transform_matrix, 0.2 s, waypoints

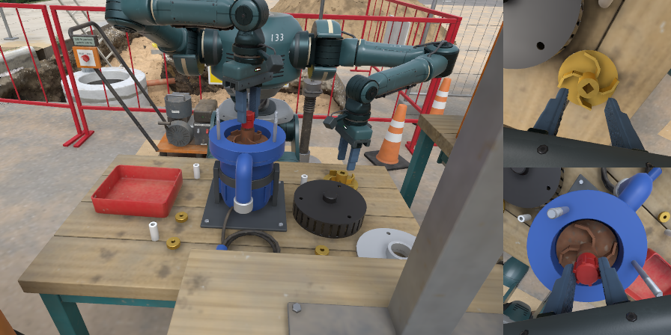R 433 -5 975, 0 0 -100, 78 -63 0, 30. L 320 272 799, 0 0 -100, -97 -26 0, 48. Base. Camera 1110 24 1260, -85 -2 -53, -4 100 3
right matrix: 0.628 0.778 0.002 0.433 0.778 -0.628 0.000 -0.005 0.001 0.002 -1.000 0.975; gripper: 0.030
left matrix: 0.256 -0.967 0.004 0.320 -0.967 -0.256 -0.004 0.272 0.005 -0.003 -1.000 0.799; gripper: 0.048
base: 0.000 0.000 0.000

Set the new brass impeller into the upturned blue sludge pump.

right matrix: 0.163 0.987 -0.004 0.434 0.987 -0.163 -0.010 -0.005 -0.010 -0.002 -1.000 0.975; gripper: 0.000
left matrix: 0.256 -0.967 0.003 0.320 -0.967 -0.256 -0.004 0.272 0.005 -0.002 -1.000 0.799
